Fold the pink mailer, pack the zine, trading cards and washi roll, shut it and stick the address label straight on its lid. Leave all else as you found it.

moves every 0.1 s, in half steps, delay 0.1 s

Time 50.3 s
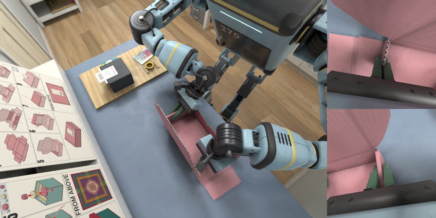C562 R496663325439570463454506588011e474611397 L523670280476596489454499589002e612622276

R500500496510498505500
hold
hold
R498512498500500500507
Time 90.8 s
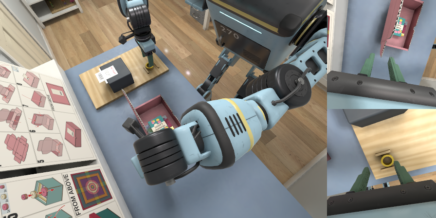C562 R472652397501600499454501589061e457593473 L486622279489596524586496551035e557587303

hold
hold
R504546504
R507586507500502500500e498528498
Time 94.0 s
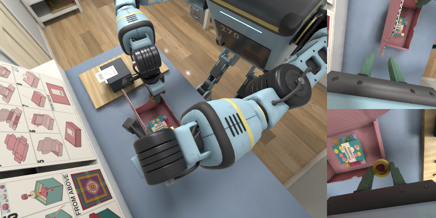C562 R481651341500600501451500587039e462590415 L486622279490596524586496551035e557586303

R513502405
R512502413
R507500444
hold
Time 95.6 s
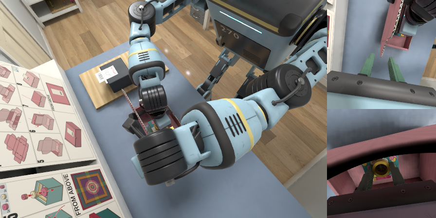C562 R484666318500600500450500587039e475600394 L486622279490596524586496551035e557586303

hold
R498502500500500500514
hold
hold
R500500500
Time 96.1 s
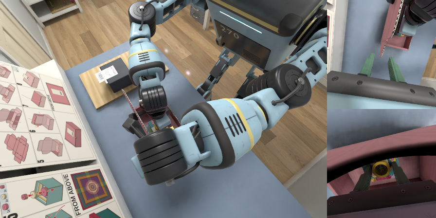C562 R484667318500600500450500587050e475601394 L486622279490596524586496551035e557586303

R500496500
R502470502
R502440502
R502426502
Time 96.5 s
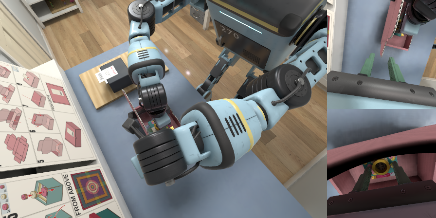C562 R484664319500600500450500587053e475599394 L486622279490596524586496551035e557586303

R497428508e495456510
R488434519
R479440532500496500482
R470454541492476501500
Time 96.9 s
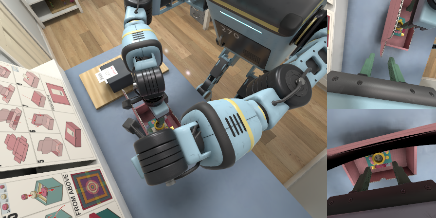C562 R483647322500600500450500587052e473591397 L486622279489596524586496551035e557586303

R462464547484454503500
R459474552482444504500
R461474553481444506500e458492586
R461474551481444506500e463498591
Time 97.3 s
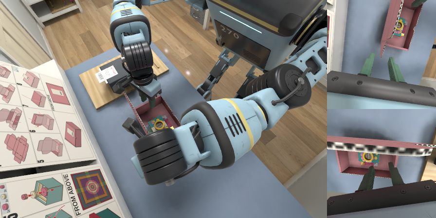C562 R476640331499599490427507568035e463588412 L486622279490596524586496551035e557586303

R461474551482442504500e470502586
R461476553482442504500
R461476553482442504500
R461476553482444504500
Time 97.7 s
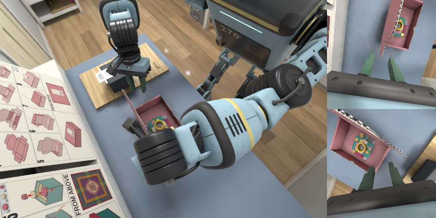C562 R466634344504596474404510525035e456588432 L486622279489596524586496551035e558586303

R459474548481444506500
R455476532481442506500
R447480511482442504500
R450490479482442504500
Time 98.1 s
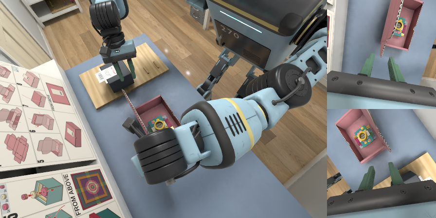C562 R458629352512593464401507486035e454592447 L486622280489596524586496551035e557586303

R458496458481446506500e500510456
R477500468489466505500
R493500489
hold
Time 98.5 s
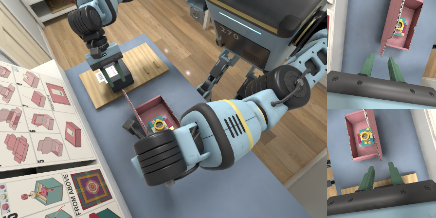C562 R449627346523589460413500450035e454595442 L486622279490596524586496551035e557587303

R500500500
hold
R500504498 L500506500
R507522491500502498500 L497526508
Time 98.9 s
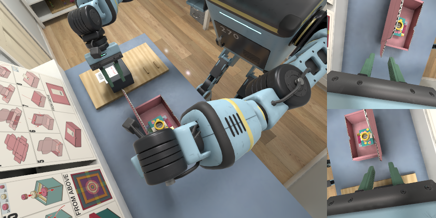C562 R449627346523589460413500450035e454594442 L486622279490596524586496551035e557587303

R514540481500506496500 L497546516500498500500e525536466
R518550476500506496500 L496558520500498500500e525540466
R516546477500506498465 L496554518500498502465
R509530489 L497534514
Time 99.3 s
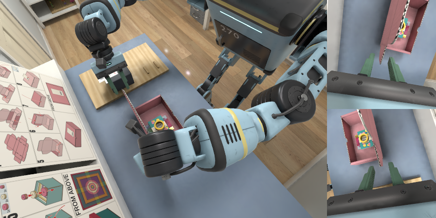C562 R452636342524588459411502454033e454597440 L485632283489597524585497552035e562593298

R502508496 L500508504500500500500
hold
hold
L500500500
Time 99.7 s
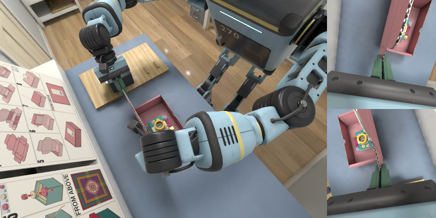C562 R453638341523588459411502455002e454599439 L485634284489597524585497552002e563596296

R502500500500504500500 L500500502500496500500
R510500503500524500500 L506500505500476500500
R520500506500546502500 L509500509498452498500
R526500504500560504500 L513500513498440502500
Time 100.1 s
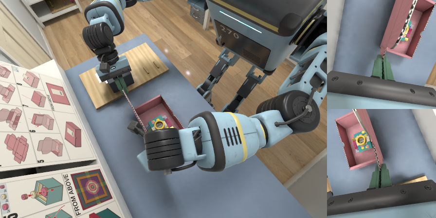C562 R454638342518588457406502467002e454599441 L486634284485597521578498563002e566598294

R530500503498564504500 L514502517498436504500
R532500501495564506500 L514502519498434504500e547512468
R532500497495566506500 L512502521497432506500e543506474
R533502495493566505500 L510504521499432508500
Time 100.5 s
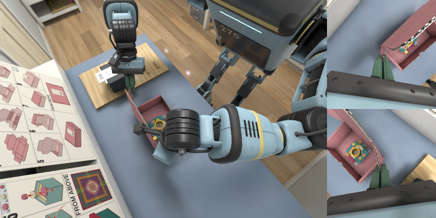C562 R460638343491588452401498515002e454596445 L489634287474596509539502592002e577602285

R533504491489566507500 L508504523499432510500
R533504487487568509500 L508506525499430514500
R534508485485570509500 L510508525500430518500
R534510483481568510500 L510510527500432522500
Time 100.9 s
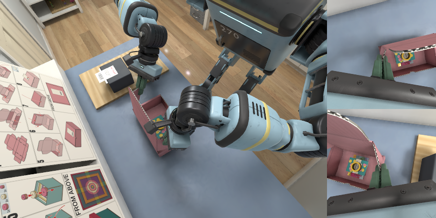C562 R467640342461582459423496563002e455594436 L491635292464593491486504599002e584604281

R532514485476558516500e524510418 L510512525497440528500
R527516490476542522500 L512516523495456532500
R524522496476524526500 L516520520491476533500
R522526502475508532500 L518526518485492537500
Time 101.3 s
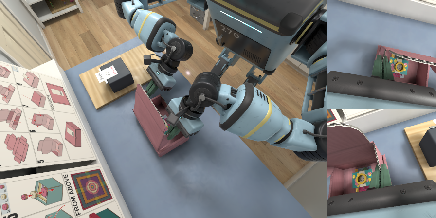C562 R473643340435568466454501589002e459597419 L494638297452583471448499585002e588609280

R520526506479500534500 L519526516481500534500e547536488
R518524506483498531500 L517526514483502531510e541532492
R512518501488498523500 L511520511488502521500
R506508499 L504510504495502510500
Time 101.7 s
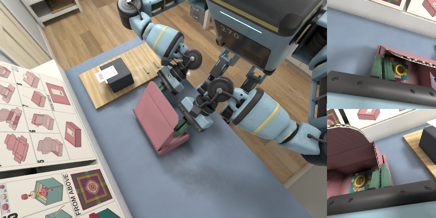C562 R476648341420544459455503589002e463604412 L498643300433563461447497585011e598617278

hold
R500502498500498500500
Re500496500 L513488509
L536468521500500500532
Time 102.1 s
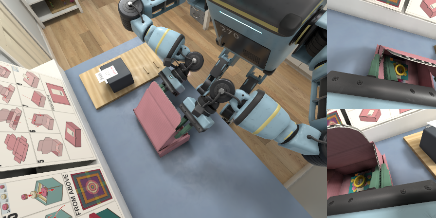C562 R476648341420542458455503589002e463605411 L499643300432561460447496585012e599619278

L549458515499510494500
R498502502 L551464493497524484500
L546468476497540472500
L541468474495552463500
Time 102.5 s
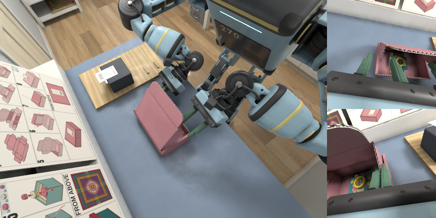C562 R476648341420542457454504589002e463604411 L508636302432565465455500589044e606614275

L518462480496558461500
L491456485496560461500
L470454493496562461500
L464456499496562461500
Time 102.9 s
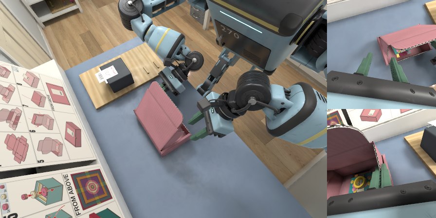C562 R476648341420542457454504589002e463604411 L511626297446584492503511599044e612602273

L462458500496560461500
L462460500496560461500
L461468508494562461500e393446546
L458478520494562461500
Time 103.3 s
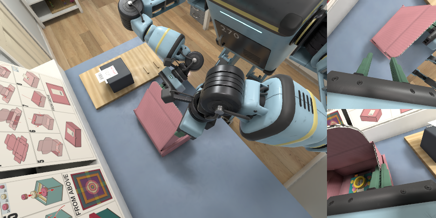C562 R476648341420542457454504589002e463604411 L504618297469595507544508589044e592593278

L461490533494560461500
Re500500498 L466508541494560461500e396468583
L468516547495548469500e416466581
L468516547496526484500e440472565
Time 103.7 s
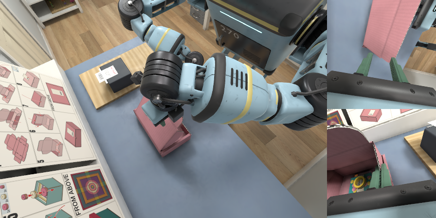C562 R476648341420542457454503589002e463604411 L496616304503599510580492559044e568583293

L475510534497512494500e466486541
L489506513
hold
L500502498
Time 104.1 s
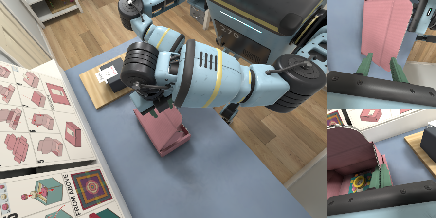C562 R476648341420542457454503589002e463604411 L491618311513599507586486548044e559580303

hold
L504520502500498500500
L514550503500494500500
L518558504
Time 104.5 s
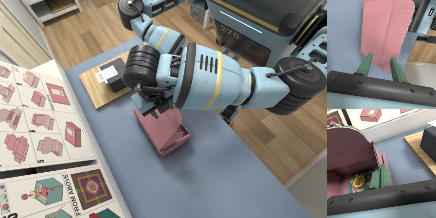C562 R476648341420542457454503589002e463604411 L491622312512599507586486549044e560581302

L518544506
L513536507
L508538503
L500536500
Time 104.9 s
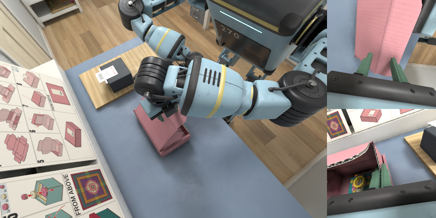C562 R476649341420541457454503589002e463604411 L495630313512599507585486551045e563586297

L494534495500500502493
L492530495495500510500e511502489
L492524495488500519493e524498478
L492522495484500525500e535504471
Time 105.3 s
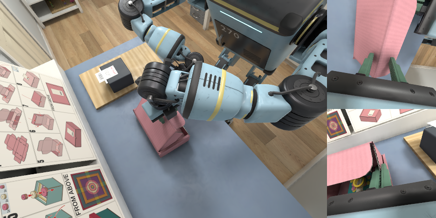C562 R476649341420542458455503589002e463604411 L494634313508600505585491551036e565588295

L494522495483500527493e531504473
L494518495485500527500e530502475
L494518495488500523500e524506480
L496516498493500513500e517502488
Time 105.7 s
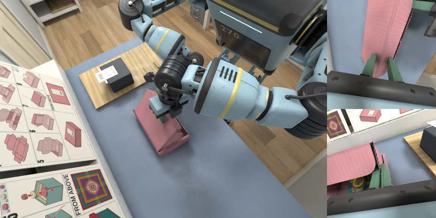C562 R476649341419541458455503589002e463604411 L493635312490599494585512551029e572587290

L498514498e507506495
L498512498500500500500e502506498
hold
L498512498500500500504
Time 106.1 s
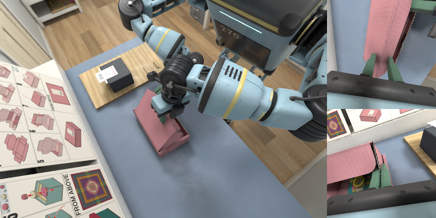C562 R476649341420542458455503589002e463604411 L493636312483598491584519551029e574587288

L498512498503502494500
L496510498507504489497
L494508497505504494500
R500500500498498500510 L494510497495502506500
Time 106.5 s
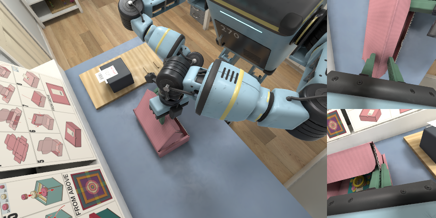C562 R476649341420542458455503589002e463604411 L492636312487599494586514550030e572587289

R500500498498498500509 L496510498493500511500
hold
R500500500
hold
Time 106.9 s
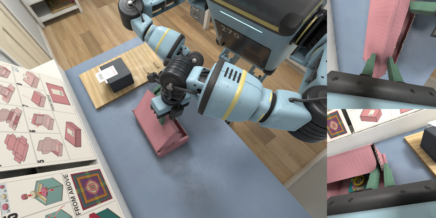C562 R476648341420542457454503589011e463604411 L492637311482598490585520549030e574588288

R513494509500498502500
R536484523502494504500
R533476533506490503500 L500508500495500506500
R502474538510486497500e478468542 L506516503491500513500
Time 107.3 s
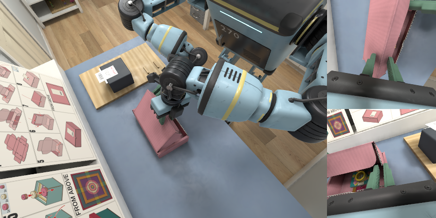C562 R481646344421541455451502587011e463604411 L492637311482598490585521549029e574588288

R480474540519476492500e462452583 L514526505486500525500
R474476540528464484500e461442615 L519536510481500534500
R473480536532456481500e470442634 L519542510478500538500
R469484533534452481540 L519542510476500540500
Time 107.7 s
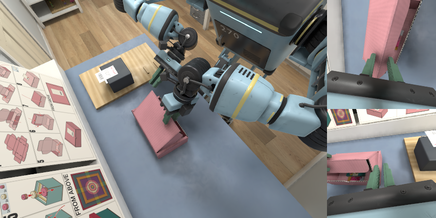C562 R478641352432552448437494577011e457594427 L495641313465592480580540546030e580589284

R461490529536452481540 L515542507478500538500
R454496522536454479540 L511542507481500536510
R452500518534454479537 L511530507493500513500
R452504516532456481500 L511516507512500481500
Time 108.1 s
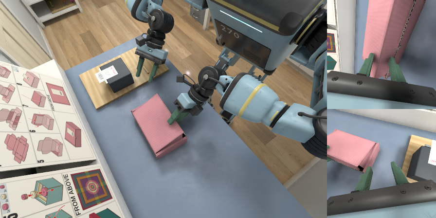C562 R469639359465577447411490544054e455586454 L498651315440573466563569536041e586597280

R450506515532456481500 L512508505522500460504
R450506515534456481500 L512506505527500452500e481470510
R452504516534456483500 L508506505527500452489
R452502518534454481500 L500506500526500454500
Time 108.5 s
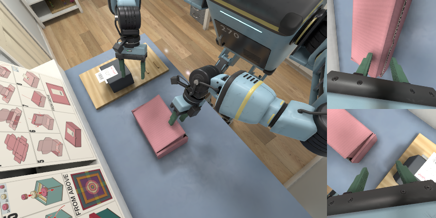C562 R458639362493592461401497511069e456584461 L501652316464591479579542545045e583594282

R450502519536452479500 L494510497524500458482
R448504521536452481500 L490514495521500464500
R448502521534454481500 L490518495517500469489
R446500521534454481500 L492518495512500479500
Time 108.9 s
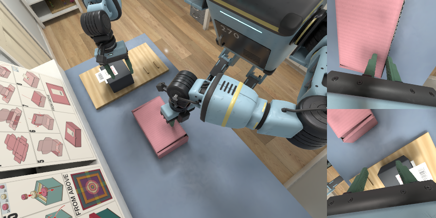C562 R447639367517598487404514477069e455584450 L500654316492600496586509550018e576594286

R444500521532456483500 L496516498507500489500
R444500519527464486500 L498516498
R442498517521476492500 L498512498
R442500515510488497500
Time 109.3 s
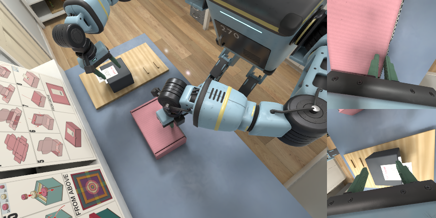C562 R435639371530594514417533454069e457586432 L499657315500600501587500550014e572597289

R440500515
R439502512502500502500
R449502507 L500506498500500500500
R474500504
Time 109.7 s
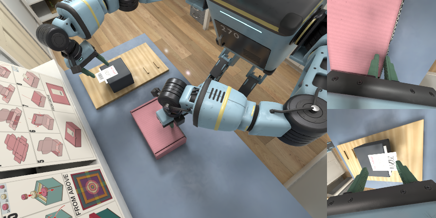C562 R423638373530594517419535453069e460589420 L499657315500600501587500550014e572597289

hold
hold
R498502500
hold
hold
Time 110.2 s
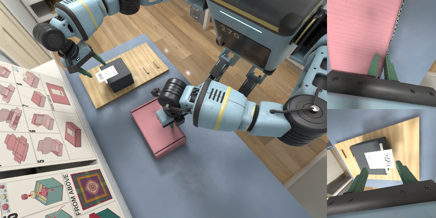C562 R421638374530594518419534453069e461590416 L499657315500600501587500550014e572597289

R498502500
hold
hold
hold
R502524498
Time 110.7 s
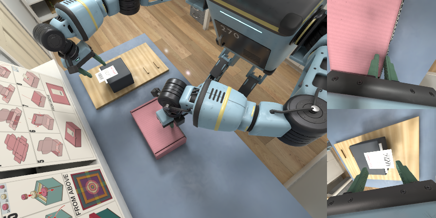C562 R421639374529594518419534453069e461590416 L499657315500600501587500550014e572597289

R504546498
R506550501e493514515
R506540503
R509522507
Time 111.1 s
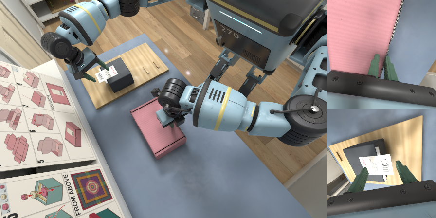C562 R422647374529594518419534453069e460593418 L499657315500600501587500550014e572597289

R513504509498500500496
R513486507
R510476505500500500487
R508476503
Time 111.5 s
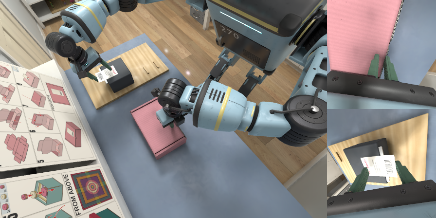C562 R424648375529594517418534453067e458592424 L499657315500600501587500550014e572597289

R504480500500500498489
R498476500
R500470500500502500493
R504470502
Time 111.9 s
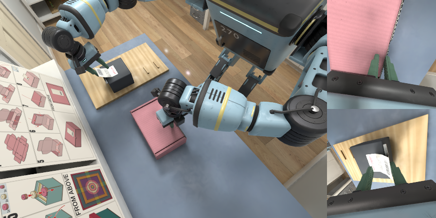C562 R425642376530594517419534453036e458590425 L499657315500600501587500550014e572597289

R508476505500500500490
R508484505
R506490503
R502496500
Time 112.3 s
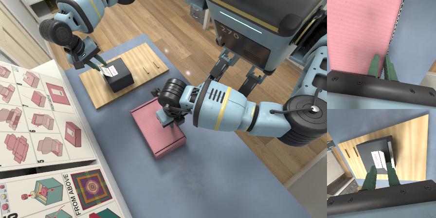C562 R426637377529594517418534453025e457587428 L499657315500600501587500550014e572597289

hold
hold
R502508500
R504514500500498498500
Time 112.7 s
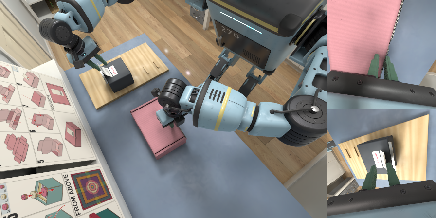C562 R426637377529594517418534453025e457587428 L499657315500600501587500550014e572597289

R496512498
R489506493500500500475
R489504493
R492504495
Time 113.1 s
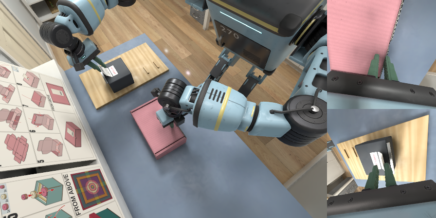C562 R425639376530594517419535453008e458588426 L499657315500600501587500550014e572597289

R496504498
R500502500
R504488502
R506472503e499480508
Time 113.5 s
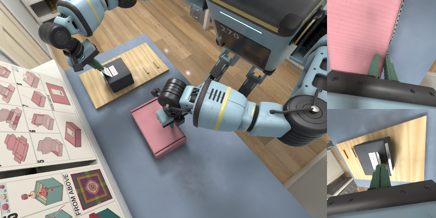C562 R425639376530594517419534453000e458589425 L499657315500600501587500550014e572597289

R508450505e501468506
R510438505e505466513
R508460505
R502486502
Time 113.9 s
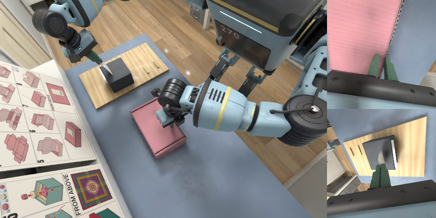C562 R427628377530594517419534453000e458583427 L499657315500600501587500550014e572597289

hold
hold
R515492489500486500500 L495478486
R528484480500472502500 L491452471e502470500
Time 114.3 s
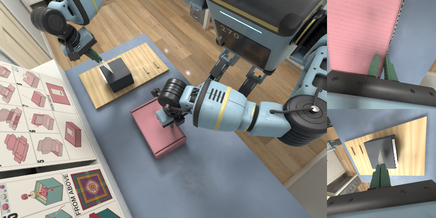C562 R427627377530594517419534453000e458582427 L499657315500600501587500550014e572597289

R537484471498454504500 L487452449
R540490463493440505500 L482472432
R540496458489436507500e507482495 L479486426
R540498458487436507500 L477488426
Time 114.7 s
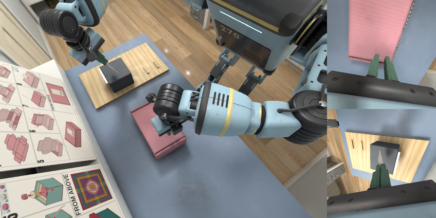C562 R435625370518596524442530424000e460580426 L495648303500600501587500550014e572593289

R540500460487434505500 L477486424498502500500
R540500460488434503500 L479488424
R540500458490434501500e507490491 L477488424
R540502458492436499500 L478490430
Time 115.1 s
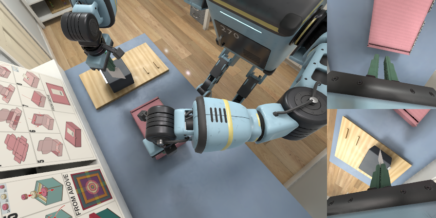C562 R444625361503598520486520403000e460577425 L491645286500600501587499549014e568593291

R540502458496436500500 L488492457
R540506460500436500500 L495498486
R542508462504434502500
R542512462510434505500e520494460
